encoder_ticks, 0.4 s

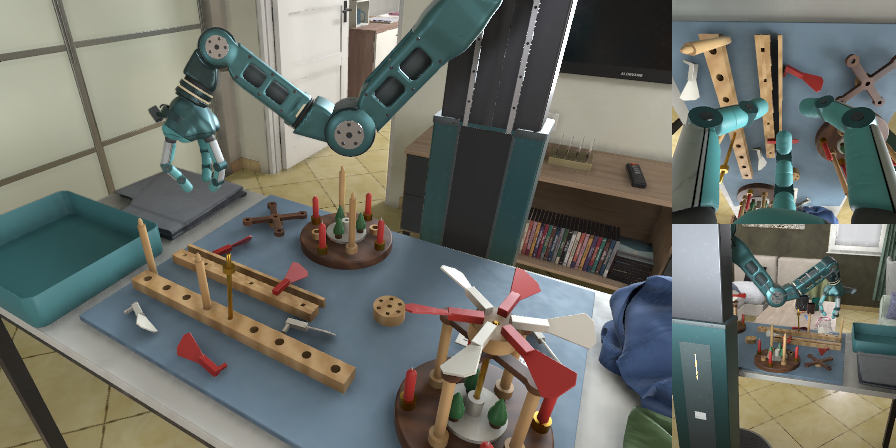R joints 65 33 94 22 -93 153, 328 -432 198, -1 3 -100, -87 49 2, 38, tips 0 -28 152, 23 14 152, -23 13 152. Torso joints 716. Base. Camera 860 179 566, -74 -43 -52, -51 86 1
2788,2419,3117,2301,985,3789,38,0,-28,152,23,14,152,-23,13,152,716,0,0,2048

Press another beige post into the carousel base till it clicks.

2715,2562,2790,2272,1200,3779,38,0,-28,152,24,14,152,-24,13,152,716,0,0,2048
